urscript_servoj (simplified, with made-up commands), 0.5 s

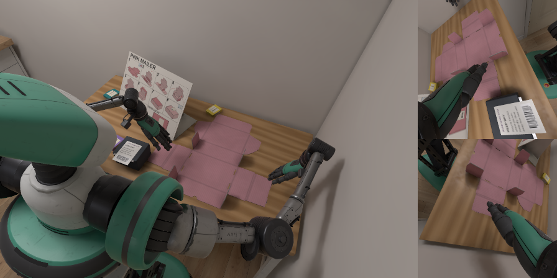R joints 37 58 -15 68 67 -101 -81, 433 -542 135, -15 -42 -89, 27 85 -45, 30, tips 56 103 74, 26 144 97, 5 153 102, -17 145 97, -40 124 84. L joints 55 37 -60 109 68 -89 -13, 400 80 136, -10 35 -93, -25 90 36, 28, tips 55 -104 75, 27 -143 97, 4 -151 105, -17 -145 97, -40 -125 83. Torso joints 357. Base. Camera -160 -376 937, 64 20 -74, 37 -93 6
right: servoj([0.6512, 1.0153, -0.2553, 1.1877, 1.1689, -1.7634, -1.4161])
right: rq_move(175)
right: set_thumb([0.056, 0.103, 0.074])
right: set_index([0.026, 0.144, 0.097])
right: set_middle([0.005, 0.153, 0.102])
right: set_ring([-0.017, 0.145, 0.097])
right: set_little([-0.040, 0.124, 0.084])
left: servoj([0.9683, 0.6507, -1.0395, 1.9043, 1.1928, -1.5523, -0.2255])
left: rq_move(180)
left: set_thumb([0.055, -0.104, 0.075])
left: set_index([0.027, -0.143, 0.097])
left: set_middle([0.004, -0.151, 0.105])
left: set_ring([-0.017, -0.145, 0.097])
left: set_little([-0.040, -0.125, 0.083])
set_torso([0.357])
set_base([0.000, 0.000, 0.0000])

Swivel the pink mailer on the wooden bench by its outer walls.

right: servoj([0.8917, 0.9102, -0.4136, 0.9510, 0.9685, -1.7383, -1.5066])
right: set_thumb([0.056, 0.104, 0.074])
right: set_ring([-0.017, 0.144, 0.098])
right: set_little([-0.040, 0.125, 0.084])
left: servoj([1.0927, 0.5769, -1.0819, 1.5842, 1.1783, -1.6683, -0.4055])
left: set_thumb([0.055, -0.104, 0.074])
left: set_index([0.027, -0.144, 0.097])
left: set_middle([0.004, -0.154, 0.101])
left: set_ring([-0.017, -0.145, 0.098])
left: set_little([-0.040, -0.125, 0.084])
set_base([0.000, 0.000, 0.0002])
